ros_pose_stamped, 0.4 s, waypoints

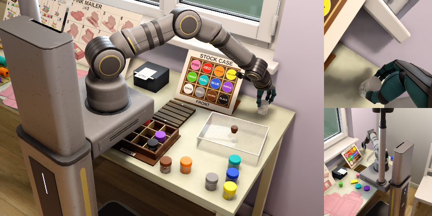R 570 -319 76, 0 0 -100, 97 -24 -1, 33, tips 13 15 104, 18 61 105, 3 61 105. Base. Camera -614 -744 894, 64 50 -58, 63 -78 2
pose: {position: {x: 0.5696, y: -0.3192, z: 0.0763}, orientation: {x: -0.787, y: -0.617, z: 0.001, w: 0.002}}
gripper: {position: 0.0333}
thumb: {thumb_x: 0.0129, thumb_y: 0.0150, thumb_z: 0.1042}
index: {index_x: 0.0179, index_y: 0.0609, index_z: 0.1050}
middle: {middle_x: 0.0035, middle_y: 0.0610, middle_z: 0.1051}
base: {forward: 0.0000, left: 0.0000, turn_left: 0.000}

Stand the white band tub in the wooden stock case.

pose: {position: {x: 0.5149, y: -0.2350, z: 0.1263}, orientation: {x: -0.674, y: -0.738, z: 0.001, w: -0.001}}
gripper: {position: 0.0183}
thumb: {thumb_x: 0.0137, thumb_y: 0.0288, thumb_z: 0.1017}
index: {index_x: 0.0175, index_y: 0.0511, index_z: 0.1031}
middle: {middle_x: 0.0035, middle_y: 0.0560, middle_z: 0.1041}
base: {forward: -0.0002, left: 0.0000, turn_left: 0.000}
